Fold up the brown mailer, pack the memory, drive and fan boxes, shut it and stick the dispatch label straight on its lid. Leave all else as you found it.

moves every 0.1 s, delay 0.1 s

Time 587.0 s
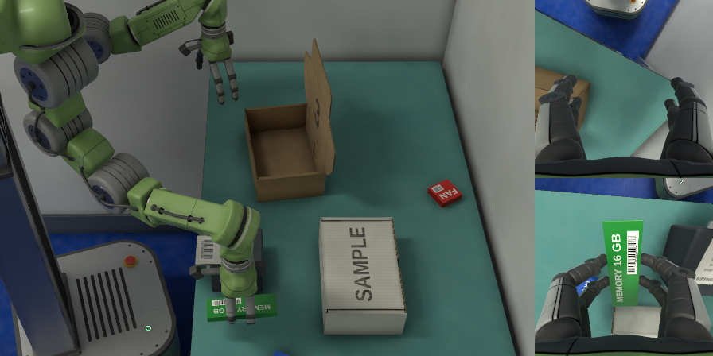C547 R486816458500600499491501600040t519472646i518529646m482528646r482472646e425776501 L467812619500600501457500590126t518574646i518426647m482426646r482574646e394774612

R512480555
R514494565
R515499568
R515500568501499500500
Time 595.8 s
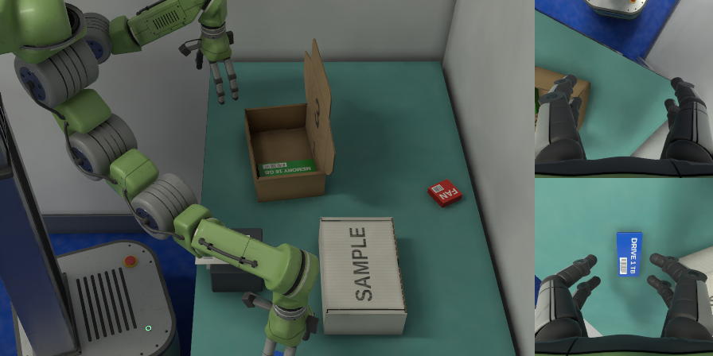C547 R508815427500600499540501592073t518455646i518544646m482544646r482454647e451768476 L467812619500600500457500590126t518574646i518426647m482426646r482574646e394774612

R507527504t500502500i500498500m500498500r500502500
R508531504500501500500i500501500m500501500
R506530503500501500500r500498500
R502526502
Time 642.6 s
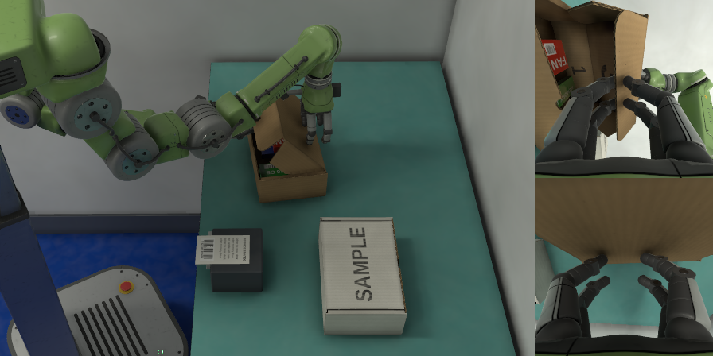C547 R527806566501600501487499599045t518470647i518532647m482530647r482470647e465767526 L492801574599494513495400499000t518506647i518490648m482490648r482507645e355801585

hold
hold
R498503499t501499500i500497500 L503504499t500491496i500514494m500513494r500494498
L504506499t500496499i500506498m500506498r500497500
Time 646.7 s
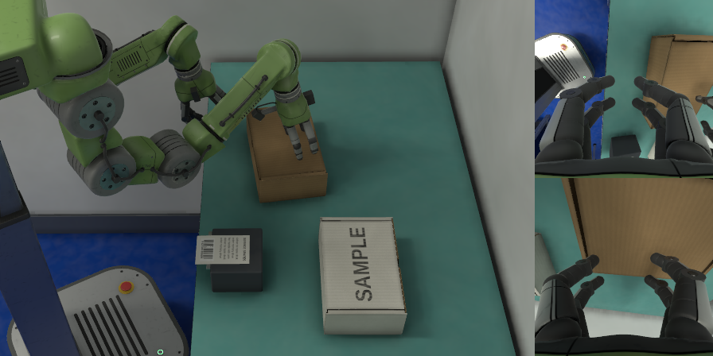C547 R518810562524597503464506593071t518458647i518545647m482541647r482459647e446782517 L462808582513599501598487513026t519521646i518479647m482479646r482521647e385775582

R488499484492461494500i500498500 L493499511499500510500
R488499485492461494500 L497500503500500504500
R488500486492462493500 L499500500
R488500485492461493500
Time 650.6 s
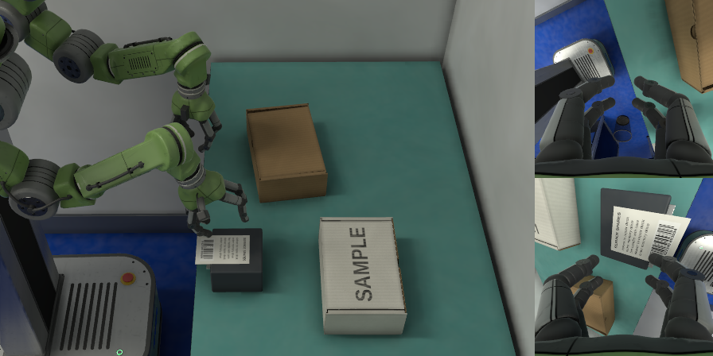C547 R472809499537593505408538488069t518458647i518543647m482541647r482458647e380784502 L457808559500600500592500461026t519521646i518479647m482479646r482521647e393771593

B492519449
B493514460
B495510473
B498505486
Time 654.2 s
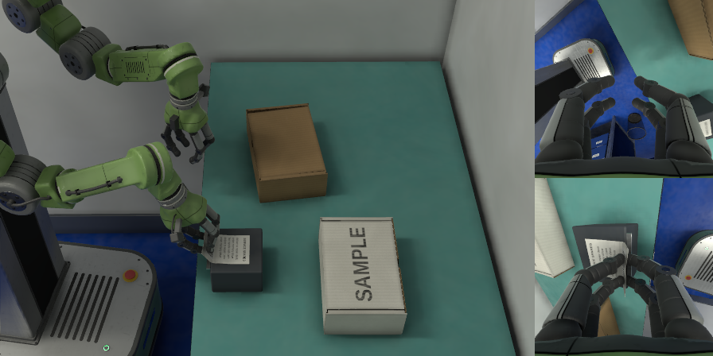C547 R467815492538593500407538500000t519496647i518507646m482506646r482494646e373786506 L454808552500600500586500449026t519521646i518479647m482479646r482521647e395771594

R501496500
R504491500m500478488
R508484500
R512479500
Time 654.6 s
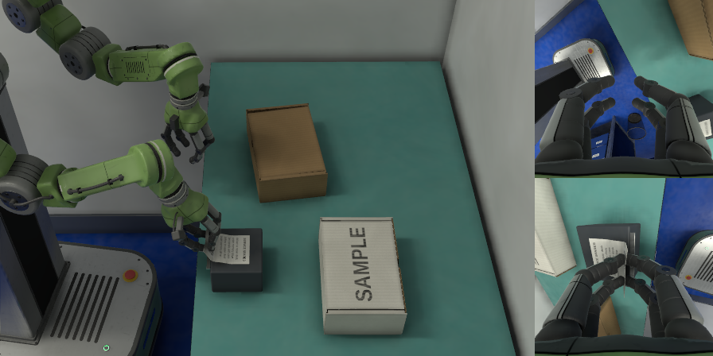C547 R469812492538593500407538500000t519497646i518507646m482506646r482495646e376785505 L454808552500600500586500449026t519521646i518479647m482479646r482521647e395771594

R516477501
R518475501
R519471500
R519467500
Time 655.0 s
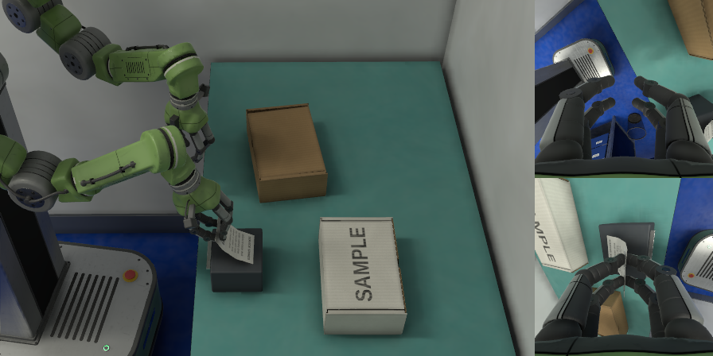C547 R477802492537593500407537500000t519497646i518507646m482505646r482495646e386780504 L454808552500600500586500449026t519521646i518479647m482479646r482521647e395771594

R514467501
R507469501
R502475500
R500481500
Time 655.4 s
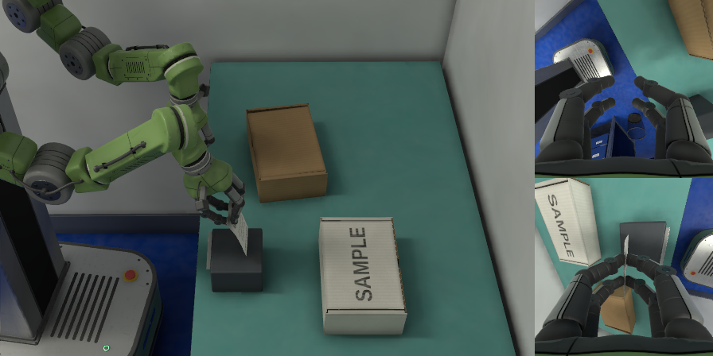C547 R481789492538593500407538500000t519497646i518507646m482505646r482495646e393773503 L454808552500600500586500449026t519521646i518479647m482479646r482521647e395771594

R499490500
hold
hold
R502500510500499499500 L503500510
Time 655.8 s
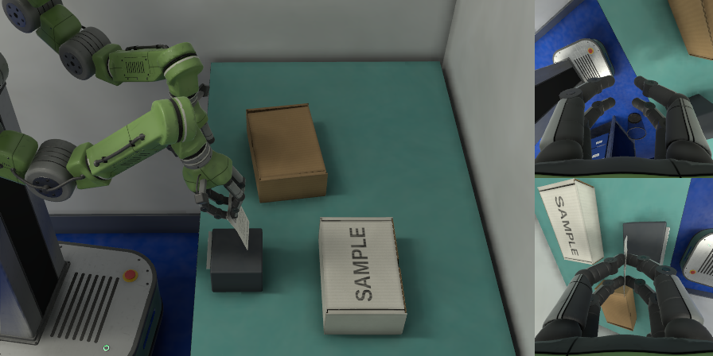C547 R481787492538593500407538500000t519497646i518507646m482505646r482495646e394772502 L454808552500600500586500449026t519521646i518479647m482479646r482521647e395771594

R506501522500499497500 L508500522
R511502535500498495500 L513499536
R514503545500498494500 L517499547
R517504553500497492500 L521499555
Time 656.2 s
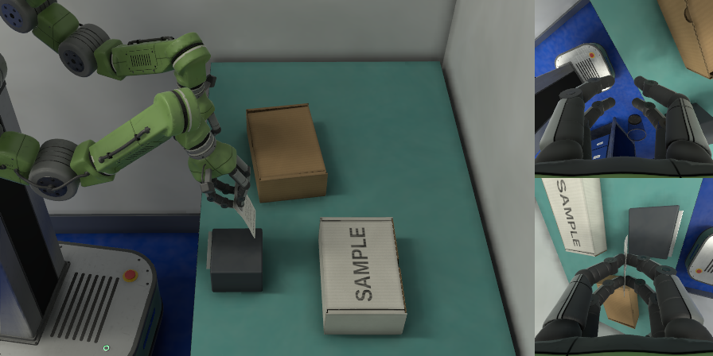C547 R486788505543590501410543498000t519497646i518507646m482505646r482495646e395774506 L460808566500600500586500449026t519521646i518479647m482479646r482521647e394770598

R518505558500497491500 L523500560
R519505560501497491500 L524500563
R520504561501497491500 L523500564
R520504561501497491500 L520499564
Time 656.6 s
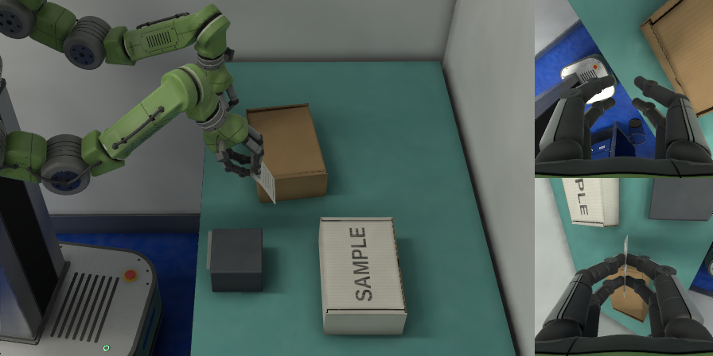C547 R494790530553584503416554495000t519497646i518507646m482505646r482495646e397778514 L469808592499600499586500449026t519521646i518479647m482479646r482521647e397768603

R519505561501497490500e504503511 L515499565e513500512
R519505561501497490500e506500521 L505499566
R519504560501497491500 L496499566
R517504555502497492500 L489499560
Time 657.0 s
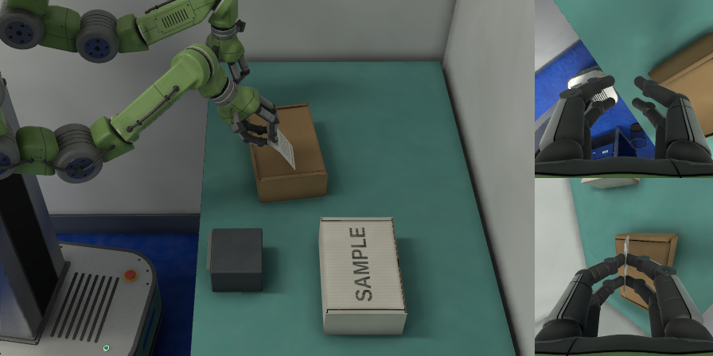C547 R503792556563577506423564492000t519497646i518507646m482505646r482495646e401779523 L473809620499600499586500449026t519521646i518479647m482479646r482521647e400768608

R515503547502497492500e505499511 L486498553e498501511
R512503536501497494500 L487499540e499503509
R508502525501498496500 L490499528
R504500512 L495499514
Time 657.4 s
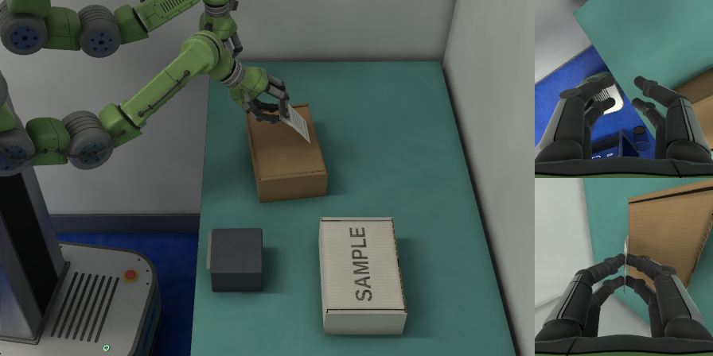C547 R509793573569572509429570490000t519497646i518507646m482505646r482495646e404777530 L468808638500600499586500449026t519521646i518479647m482479646r482521647e399768612

hold
R499499498500500499500
Rr500519489
R499499499
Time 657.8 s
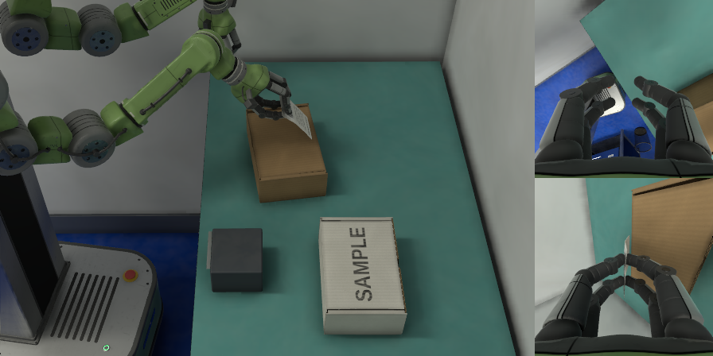C547 R509794573570571509430571490000t519497646i518507646m482505646r482495646e404777530 L468808639500600500586500449026t519521646i518479647m482479646r482521647e399768612

hold
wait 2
R500499498 L499499498
hold
hold
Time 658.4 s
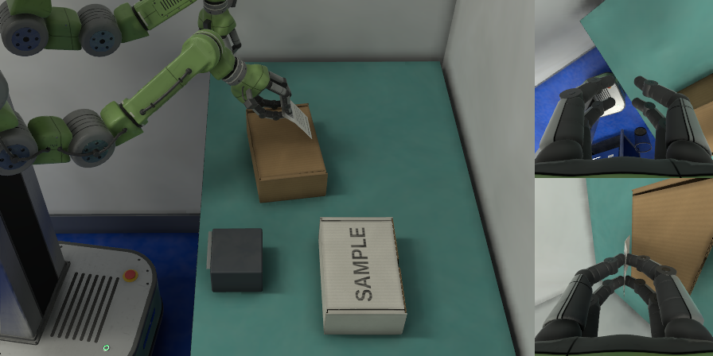C547 R510794573570571509430571490000t519497646i518507646m482505646r482495646e404777530 L468808639500600500586500449026t519521646i518479647m482479646r482521647e399768612

hold
R498506499 L504499496501493500500i500501500r500498500
R497513499 L510499493501485500500t500496499i500506498m500506499r500493498
R498516499 L517499488502476499500t500498500i500502500m500501500r500497500
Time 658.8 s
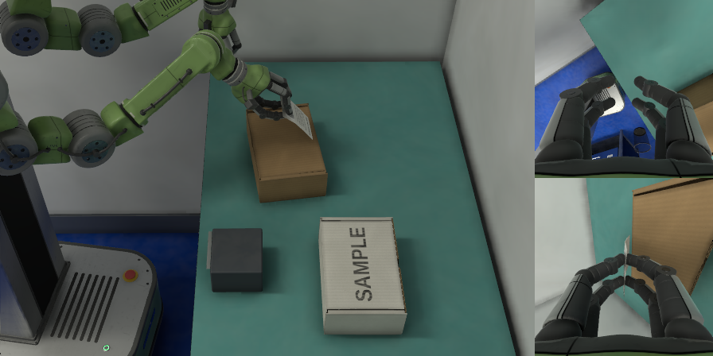C547 R509795573570571509430571490000t519497646i518507646m482505646r482495646e403778530 L469808638500600501589501455025t519521646i518480647m482479646r482520647e401769612

R498514499 L521500485503469499500i500503500m500502500r500497500e516501499
R497514499 L524499483504464499500t500496499i500507498m500506498r500493498e519495498
R494513498 L525499483504462500500t500499500i500501500m500501500r500499500e522492497
R490514498 L526499483504462500500i500498501m500499501r500503501
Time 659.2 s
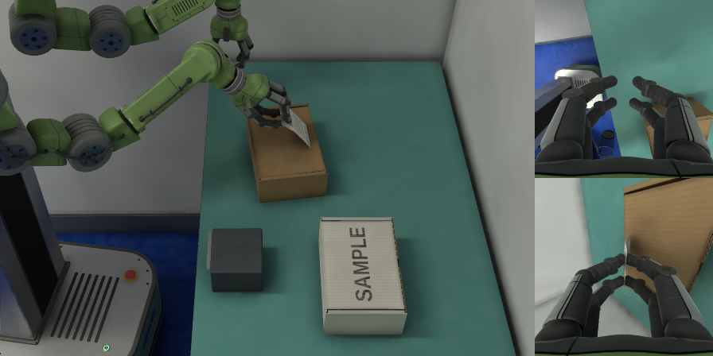C547 R509802573570571509430571490000t519497646i518507646m482505646r482495646e401780529 L479809632499600505600501499015t519517646i518486645m482485645r482514645e409767611

R488513498 L527499483503461500500t500501501e529495497
R487515498 L527499483503461500500e529491497
R488515498 L526499483503461501500r500501500e532489496
R488517498 L526499482503462502500e532487496
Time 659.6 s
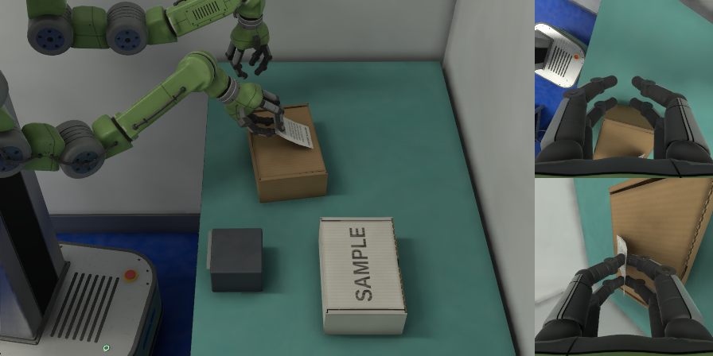C547 R504808573570571509430571490000t519497646i518507646m482505646r482495646e396784527 L490809626493599508585502553019t519518647i518483647m482482647r482518647e422764610

R489517498e495504497 L526500483503462502500e535488496
R491514498e495499498 L527499483503461502500e535487497
R493513498r500519490e496498498 L526499483502461502500e535488498
R495509498e497498498 L527499481501461502500e536488498
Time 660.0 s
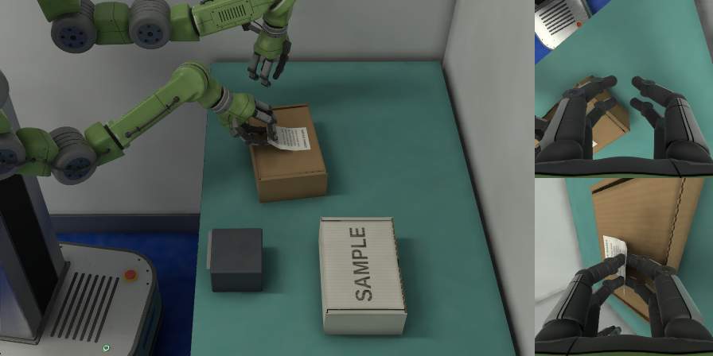C547 R501815572570571509430571490000t519497646i518507646m482505646r482495646e392785525 L502809619485599506543501590019t519518647i518483647m482482647r482518647e437758609

R496507499e498498499 L526500476501463503500e535487496
R497502499e500497500 L523500464501468503500e531488489
L519501453501476503500
L513502446500486502500
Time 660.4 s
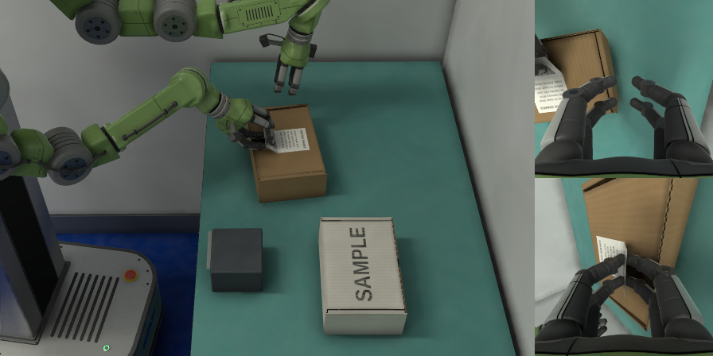C547 R500817572570571509430571490000t519497646i518507646m482505646r482495646e391784524 L512810606478598499495500600019t519518647i518483647m482482647r482518647e450752605

L508501443500494501500
L504503446499499501500
L503504451499500501500
L501507462
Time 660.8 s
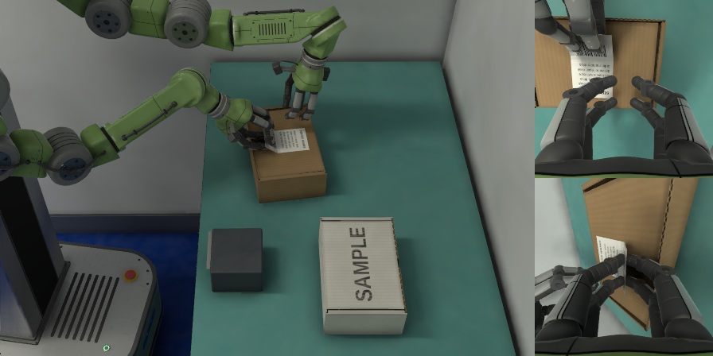C547 R500817572570571509430571490000t519496646i518507646m482505646r482495646e391784524 L517811584475597497486500599019t519518647i518483647m482482647r482518647e456749594

L500508473
L498506487
L498501495
hold
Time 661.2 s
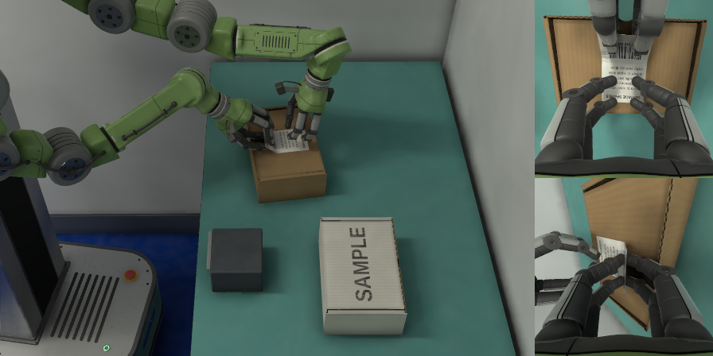C547 R500817572570571509430571490000t519497646i518507646m482505646r482495646e391784524 L517814574474597497486500599019t519518647i518482647m482482647r482518647e457748590

hold
L498499500
hold
L497501500
L495505500
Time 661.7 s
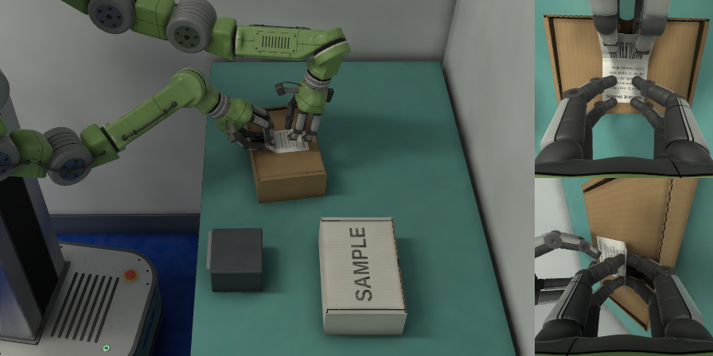C547 R500817572570571509430571490000t519497646i518507646m482505646r482495646e391784524 L517814574475597496486500599019t519518647i518482647m482482647r482518647e457748590

L495508499
L496508499
L498506499
L497507500
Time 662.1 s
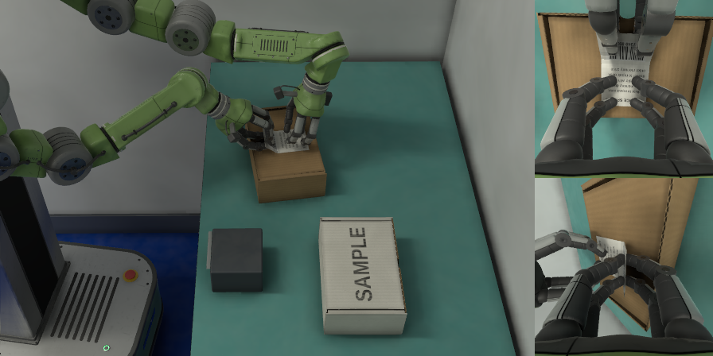C547 R499817572570571509430571490000t519496646i518507646m482506647r482495646e391784524 L517817574475597496486500599019t519518647i518482647m482483646r482518646e456750590

Rt500516491m500478487r500518491 L497508501
hold
Lm500498501
hold
hold
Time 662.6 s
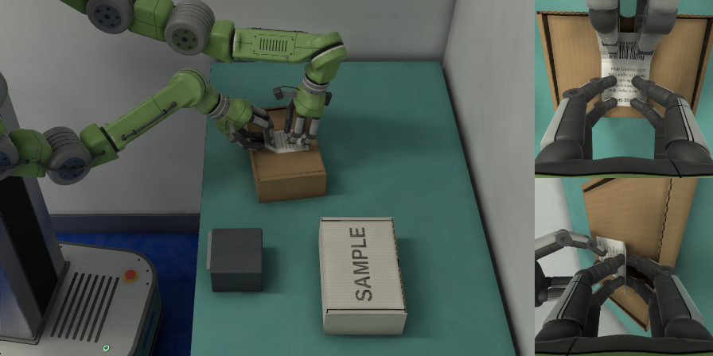C547 R499818572570571509430571490000t519496646i518507646m482506647r482495646e392784524 L517817574476597496486500599019t519518647i518482647m482483646r482518646e456750590

R500500499500500500500 Lr500500502
hold
Lm500498502r500501502
Lm500498502
R500500499500500500500
hold
Lm500497502
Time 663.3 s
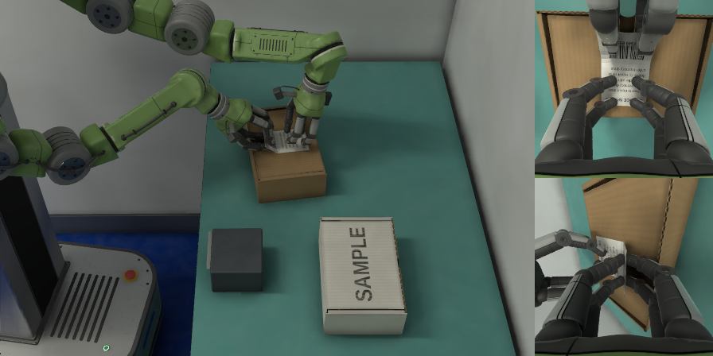C547 R499818572571570509431571489000t519496646i518507646m482506646r482495646e392784525 L517817574476597496486500599019t519518647i518482647m482483646r482518646e457750590

Rt500515491i500480489m500479487r500517491
Rt500510494i500486493m500485492r500512494
R500499499t500502498i500497498m500497498r500502498 Lr500502502
R500498499502500501500t500497500i500503500m500503500r500498500 Lm500496502
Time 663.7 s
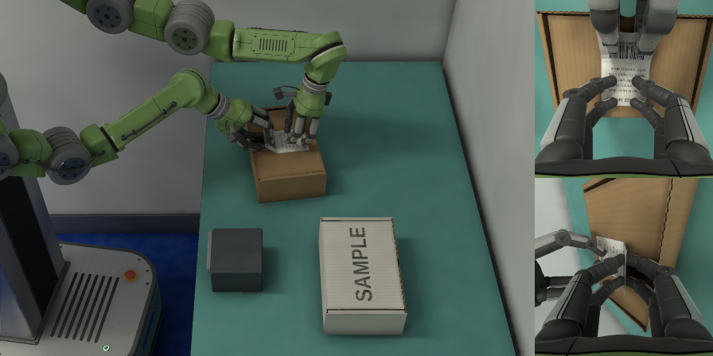C547 R499818572571570509431571489000t519496646i518507646m482505646r482494646e392784525 L517817574476597496486500599019t519518647i518482647m482483646r482518646e457750590

Rt500497500i500504500m500504500r500497500
R500498499t500497500i500504500m500504500r500496500 L496508500500501502500
Rt500497500m500503500
Rt500493500i500507500m500505499r500494500 Lm500495502
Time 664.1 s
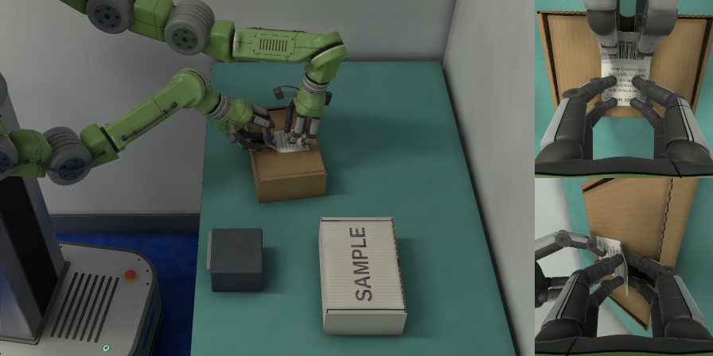C547 R500817572570571510430571490002t519492646i518510646m482510647r482491646e392784524 L517817574476597496486500599019t519518647i518482647m482483647r482518647e457750590

Rt500489500i500514501m500511499r500489500
Rt500490500i500517501m500513499
Ri500516501m500512499 Lm500494502
Ri500515502m500510500r500497501 Lr500502502
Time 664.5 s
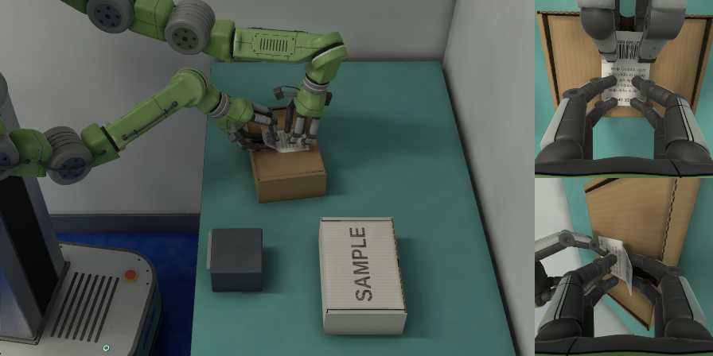C547 R500816572570570510430571490021t519481646i518518645m482518646r482481646e392784525 L517817574476597496486500599019t519518647i518482647m482483647r482518647e457750590

Rm500508500r500500501
Ri500512502
R497504499i500512502 Lm500493502
R496503499i500512502
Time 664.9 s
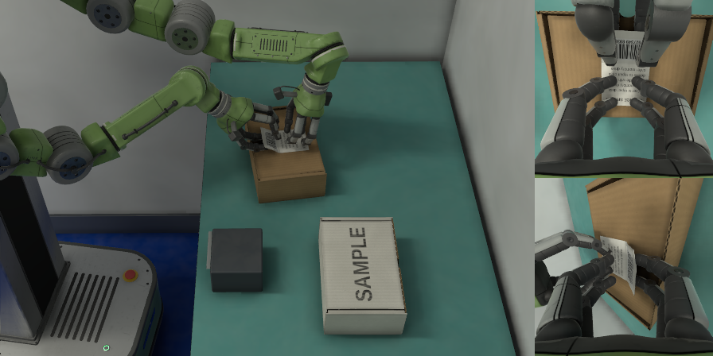C547 R500816572570570510430571490025t519480646i518521646m482521646r482480647e392784525 L517817574476597497486500599019t519518647i518482647m482483647r482518647e457750590

R494502499i500512502 Lr500503502
R490502498
R486501498
R482499498m500503500 L496508501
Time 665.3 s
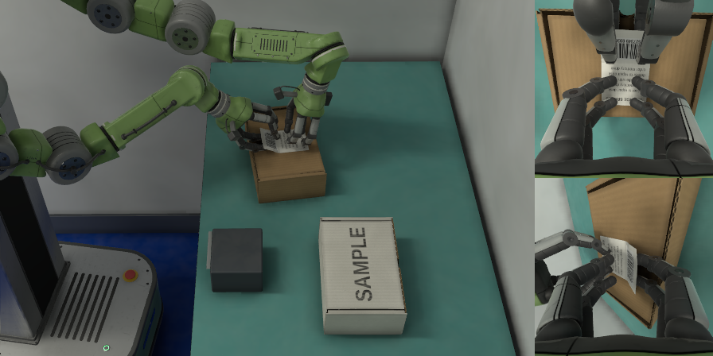C547 R499816572571570509431571490027t519480646i518523646m482522647r482480647e391784524 L517817574476597496486500599019t519518647i518482647m482482647r482518647e457750590

R478497497500500501500
R474495496m500502499
R473493493 Lm500494501r500504502
R479491487500500501500m500497500 L494507500m500495501r500505502
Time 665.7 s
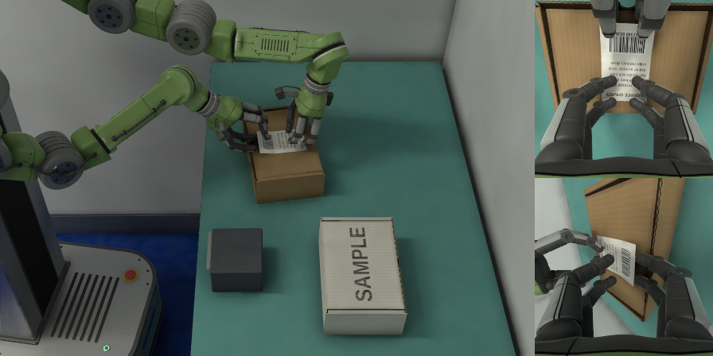C547 R491814570570570509430571490033t519480646i518528647m482524647r482480647e384786521 L518817574476597497487500599019t519518647i518482647m482481647r482517647e457750590

R491490469500500503500i500496500m500496500 L494504500
R503492450500500506500i500489500 L493500500r500506502
R510492439499500507500i500489499 L492496500500500501500m500497502
R511492436499500507500 L491492499501500498500r500506502
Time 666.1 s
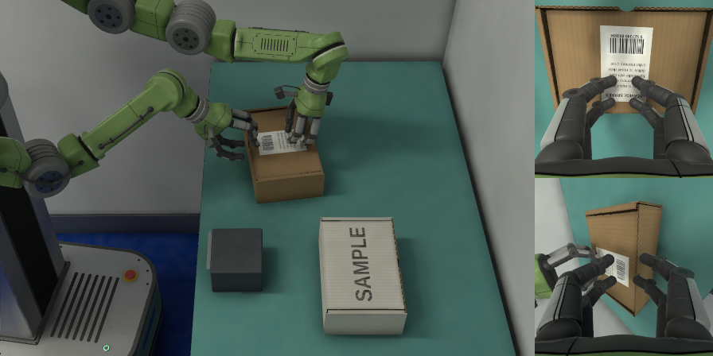C547 R489811555566575509426567490030t519480646i518525648m482521647r482480647e381785515 L517816574475597496487500599019t519518647i518482647m482478647r482518647e456751590

R511492437499500506500i500496499 L488489498501500495500m500503500r500502501
R509493442499500506500 L483491498501500492500m500505499r500498499
R507494454499501505500i500499500 L479496498501500489500r500496498
R505495466499501504500 L478501498502500488500m500503499
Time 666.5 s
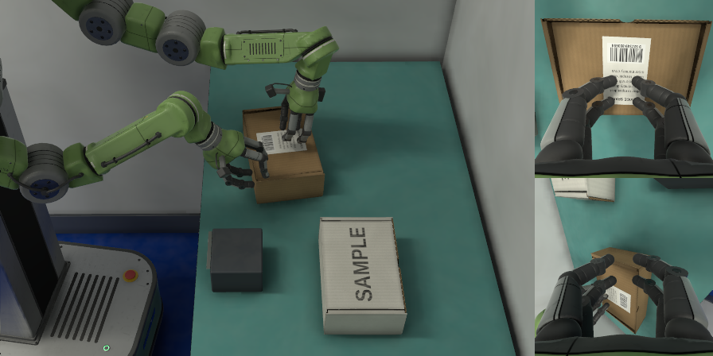C547 R493808530559580509420560489025t519480646i518520647m482520647r482480647e385782510 L512813573485599498487500599019t519518647i518482647m482480648r482521648e444763591

R503498482 L482506499502500489500
L488509499501500491500
L494511499
L497511500
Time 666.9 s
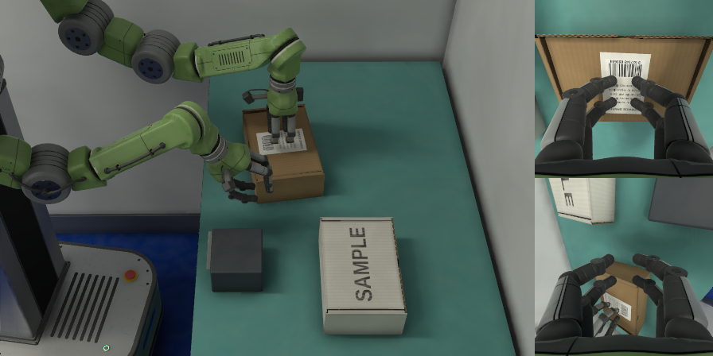C547 R495807523557582508419557489025t519480646i518520647m482520647r482480647e387782510 L506816572500600499487501599019t519518647i518482647m482482647r482519647e434773591

L499509500
L499507500
L498506500
L498507501500500500500
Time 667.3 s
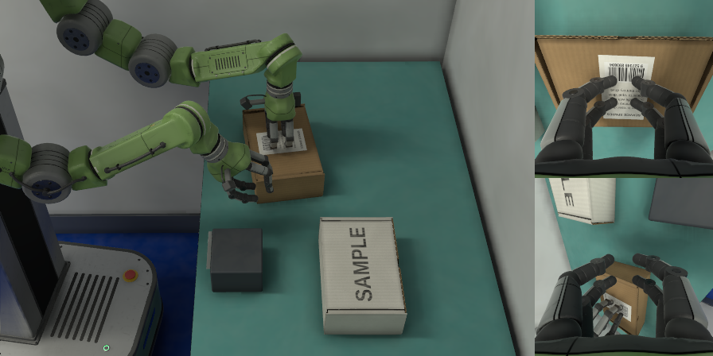C547 R495807523557582508419557489025t519480646i518520647m482520647r482480647e387782510 L506818572501600500487501599019t519518647i518482647m482483646r482518646e433774591

R500500500 L498507501501500499500
L498507501501500498500r500499501
L498507501501500496500m500499501
L497506501501500494500i500499500
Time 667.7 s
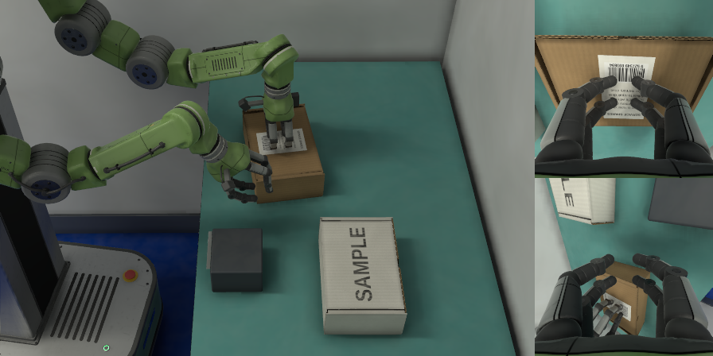C547 R494807523557582508419557489025t519480646i518520647m482520647r482480647e387782510 L506818572504600500487500599019t519518646i518483646m482483647r482518647e431776591

L497506501501500494500
L498506501500500495500
hold
L498507500500500499500i500499501m500500499
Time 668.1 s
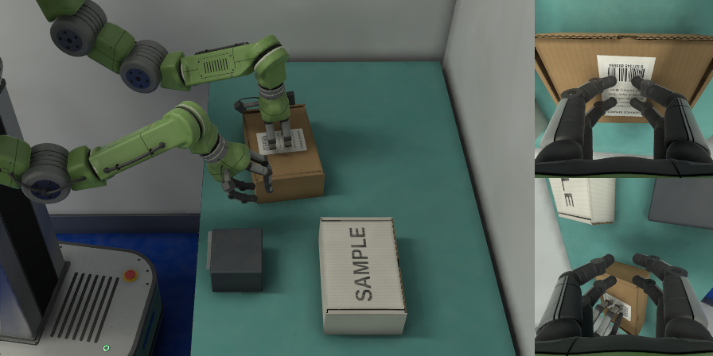C547 R494807523557582508419557489025t519480646i518520647m482520647r482480647e387782510 L506818572512599501487500599019t519517646i518482646m482482647r482518647e428779592

Lt499501501
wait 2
L499507501i500499502
hold
R500500501 Lt499501502
hold
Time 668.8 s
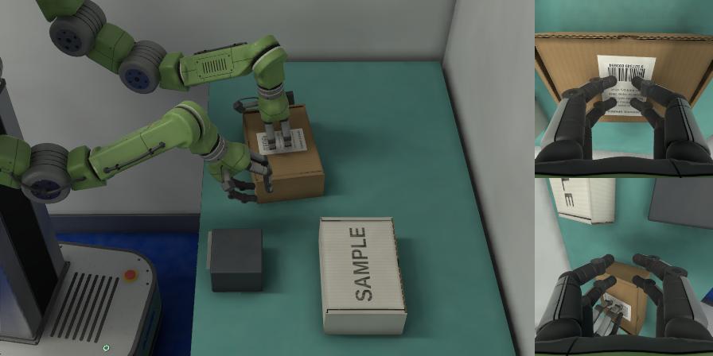C547 R494807523557582508419558489025t519480646i518520647m482520647r482480647e387782510 L506818572512599501486500599019t518518647i518483647m482482646r482518647e428779591

hold
Li500498501
hold
Ri500501500m500501500r500499500 Lm500501500
Rt500494501i500507500m500506500r500493500 L498503501t500508501i500492501m500495501r500506500
R501499499t500488501i500512500m500512500r500488500 L498496501t500515500i500485500m500489500r500511499
R500497498t500487500i500513500m500513500r500486500 L498486507500500500500t500523500i500477500m500484500r500516500
R499495498 L497477515500500501500t500516499i500483499
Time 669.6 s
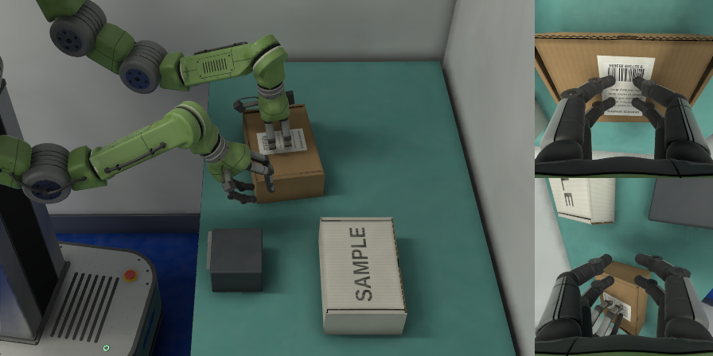C547 R495808523557582508419557489041t519471647i518528647m482528647r482472647e387782510 L506817573511599501487500599039t518528647i518473647m482475647r482525647e428778592

R498494497 L494473525500500503500t500505499i500494499r500508500
R498494497 L491475536499500504500t500498500i500501500
R499494497 L490479545499500504500t500496500i500503500
R500494496 L490485551500500504500
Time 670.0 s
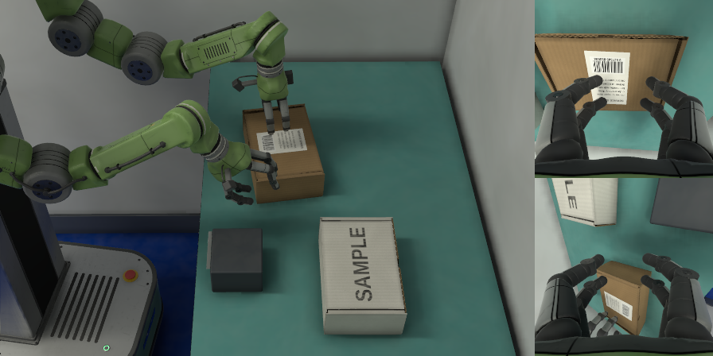C547 R495805522557582508419557489053t519465646i518534647m482534647r482465647e387781509 L503806585508600500487501599057t518537647i518463647m482465646r482535647e428773598

R500495496 L490488552500500505500
R500496497 L490489548500500505500
R499496497 L491491539
R499496497 L492493529500500502500
